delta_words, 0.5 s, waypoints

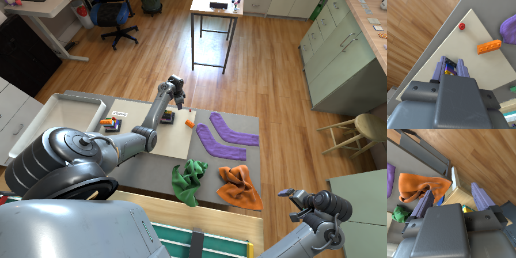R 422 716 -11, 0 100 0, 60 0 -80, 94. L -97 809 569, 0 100 0, 37 0 -93, 29. Base. Head 53 64. Camera 910, 0 90 44, 100 0 0

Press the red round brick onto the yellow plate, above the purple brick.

R right 0 L right 72 down 36 away 12 ccw 19 B500500500
